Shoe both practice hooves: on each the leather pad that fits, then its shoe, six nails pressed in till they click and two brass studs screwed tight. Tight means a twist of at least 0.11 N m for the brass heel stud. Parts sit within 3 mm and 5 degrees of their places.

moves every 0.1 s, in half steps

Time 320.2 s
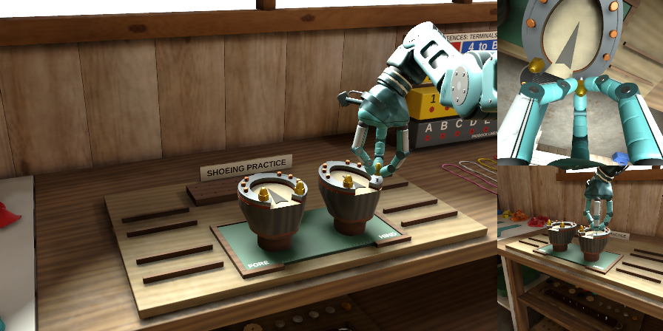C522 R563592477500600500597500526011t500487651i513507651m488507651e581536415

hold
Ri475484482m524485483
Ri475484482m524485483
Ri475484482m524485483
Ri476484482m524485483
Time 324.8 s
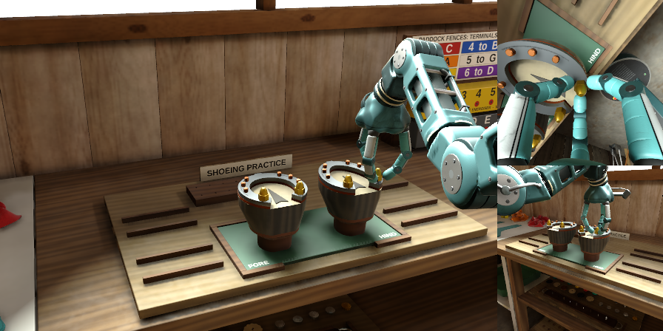C522 R564594477500600501542501409024t500480652i518510652m482510652e576561400

R500500500499456501500
R500500500500430500500
R501500501500410500500t500499500
R501500501500400500500
R501498501500402500500
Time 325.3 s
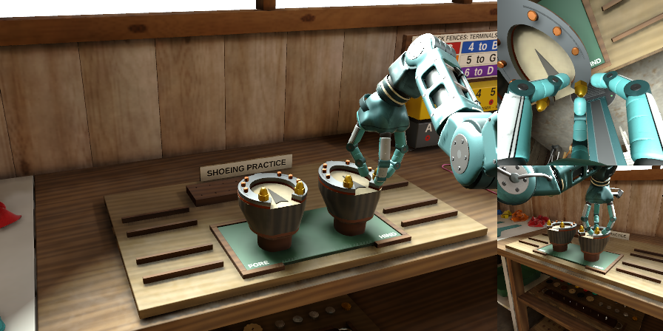C522 R564594477500600500587500451034t500475652i522513652m478513652e580555405

R500498500499408501500
R500498497499424501500
R500498492500444500500
R505500480500478500500
R509500470500504500500
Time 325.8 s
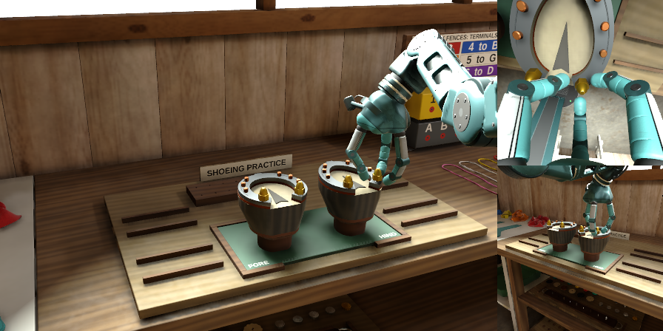C522 R564594476500600500600500506034t500475652i522513652m478513652e582545411

R522500477500500500500
R531500493500482500500i500500501
R523500511500494500500
R505500518500524500500
R492502514499566499500
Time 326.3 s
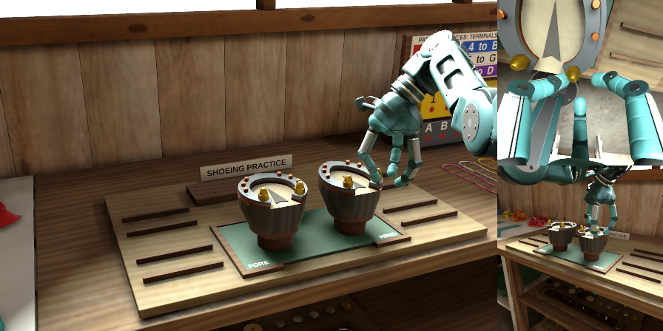C522 R568594474500600500600500503034t500475652i522513653m478513652e584547410

R492500512501598499500
R502500507501618499500
R511502502501622499500
R520502496503604500500t500505499
R524500495503576500500t500507498
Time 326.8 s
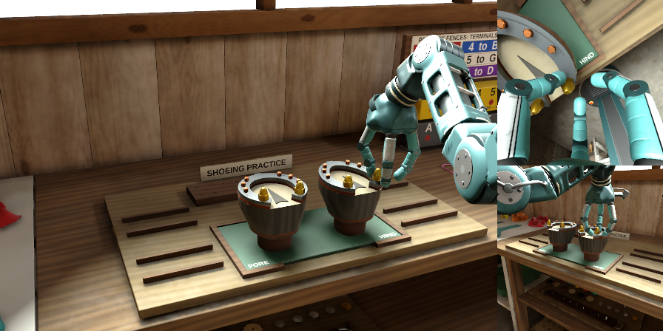C522 R568594475500600500564500423037t500470654i522513653m478513652e581561400

R507498510500518500500t500508498
R483498527500460500500
R467498524500416500500t500500499
R463502501500394500500t500498501
R479500475501388501500
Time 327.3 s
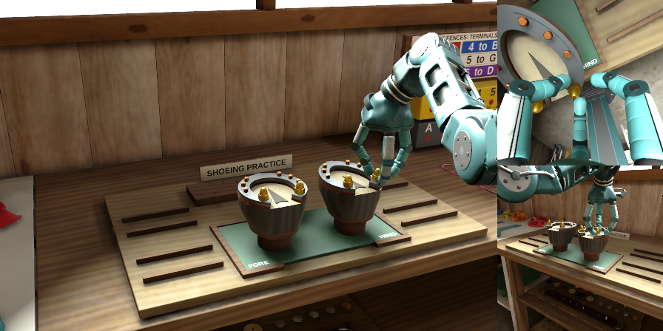C522 R565594478500600499586499450033t500476652i522513653m478513652e581554406

R500498462501390501500
R523498472501414501500t500499500
R532498492499442501500
R523500511499486501500
R505500518499524499500
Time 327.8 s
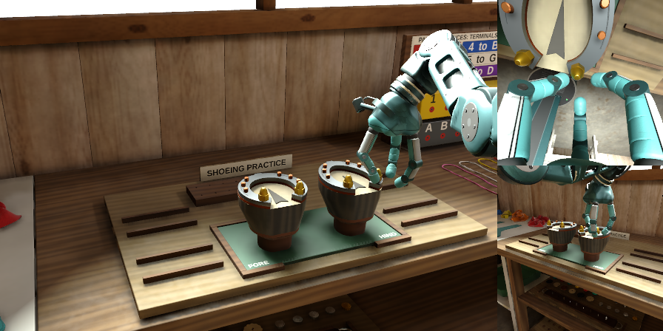C522 R568594474499600500600501510034t500474653i522513653m478513652e584547410

R495502514499568499500
R493500510501600499500
R502502504501618499500t500503499
R511502500501620499500t500504499
R520500496503604500500t500505499
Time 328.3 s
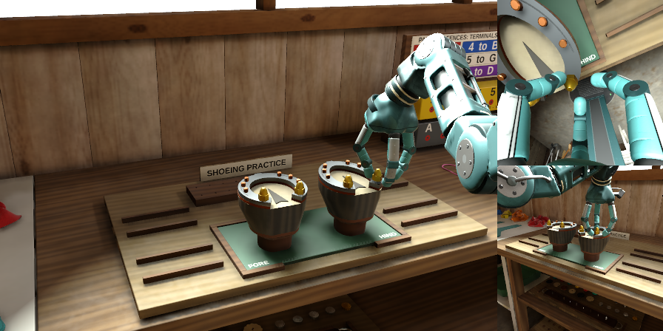C522 R567594475500600499576500435037t500470654i522513653m478513652e582559402

R524500495503576500500t500507498
R507500510500520500500t500508498
R485500527500462500500t500507498
R468498522501416499500t500501500
R463500498500394500500t500498501
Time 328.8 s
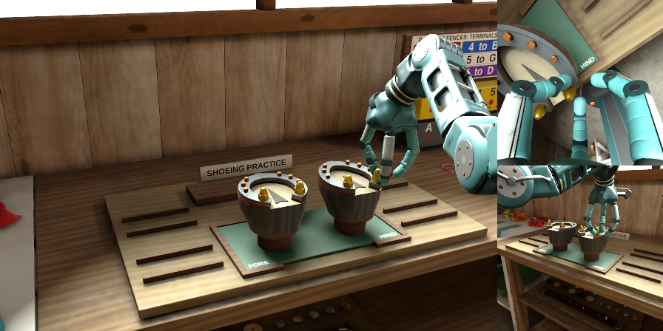C522 R567594478500600500575500433032t500478652i522513653m478513652e581556404

R477500475500388500500t500497501
R500498465501390501500
R523498472500414503500
R535498492499444501500t500499500
R523500511500486500500
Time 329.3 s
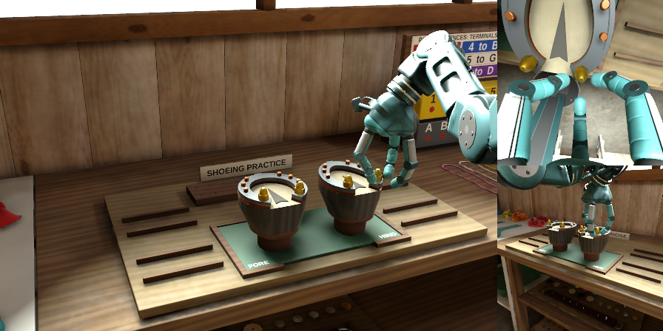C522 R567594473500600500600500508034t500475653i522513653m478513652e584548409

R505502518500524500500
R492502514499566499500
R493500510501598499500
R502502504501618499500t500503499
R513502498500622500500
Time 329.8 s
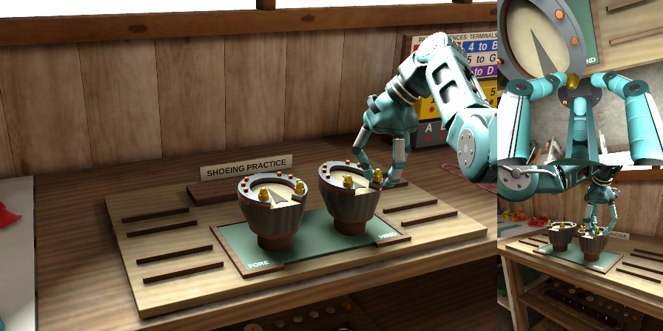C522 R567594475500600500588500452037t500471653i522513653m478513652e582556404

R521500495501604501500t500505499
R525500493503580500500t500507498
R518500492501546499500t500508498
Rt500507498
R499500499500504500500t500501500
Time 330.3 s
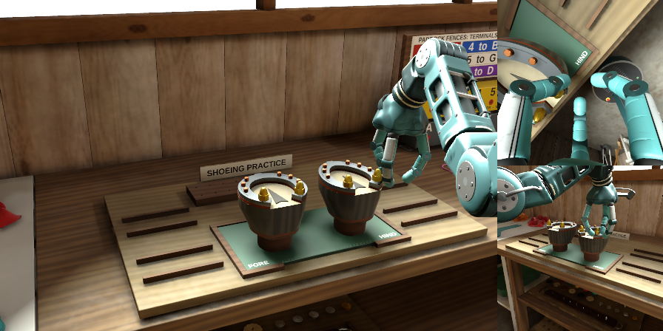C522 R571594474500600500547500412033t500477652i522513653m478513652e581563398

Rt500498501
R497500503500498500500t500497501
R491500519500474500500
R480500533500442500500
R468498522500412500500
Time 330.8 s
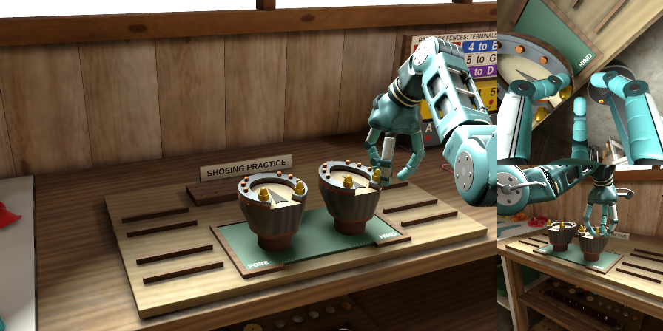C522 R568594477500600500563500422034t500475653i522513653m478513652e581559402

R465498497500394500500
R478500474501388501500
R500498465501390501500
R523498475501414501500
R534498493499442501500
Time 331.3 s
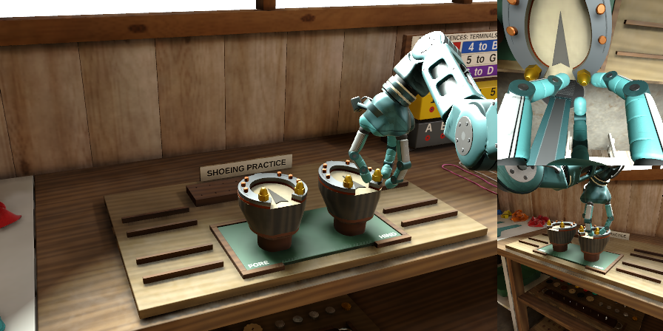C522 R565594473500600501600500500034t500475653i522513653m478513652e583550408

R523500508499486501500
R505500515499524499500
R495502514499568499500
R492500512501600499500
R503502506501618499500t500502499
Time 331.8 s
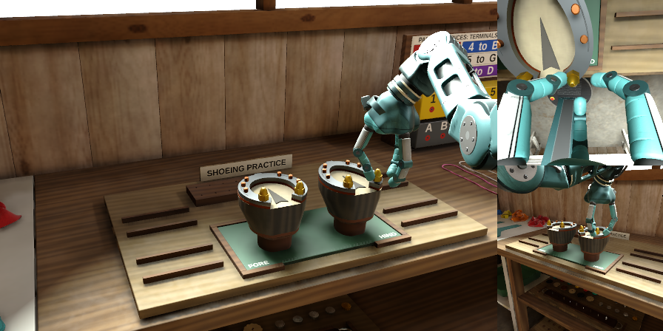C522 R567594475500600500596500471036t500472654i522513653m478513652e583553407

R513502498501620499500t500503499
R521502495503604500500t500505498
R521500495503576500500t500507498
R507500510500520500500t500508497
R485498527500462500500t500507498
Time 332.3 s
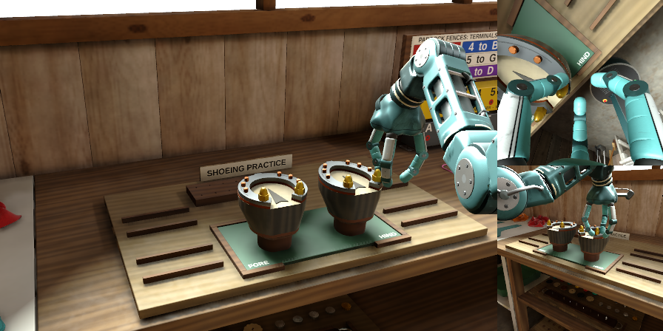C522 R570594475500600500554500416034t500475652i522513653m478513652e581562400

R468498522500416500500
R465500500500394500500t500499501
R479502475500386500500t500497501
R500500465501390501500t500497501
R522498474501414501500
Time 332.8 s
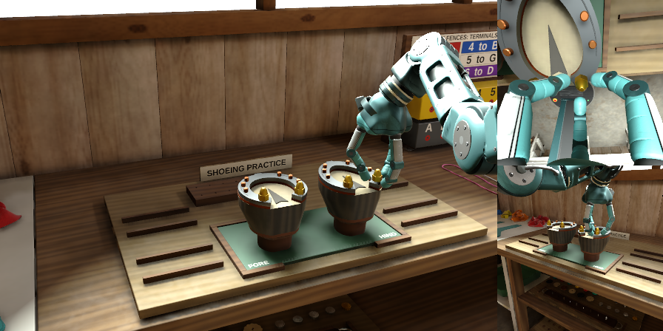C522 R564594475500600500597500477033t500476652i522513653m478513652e582551407

R534498490499444501500
R523498508499486501500t500499500
R503500517500524500500
R493502516499566499500
R493500513501598499500
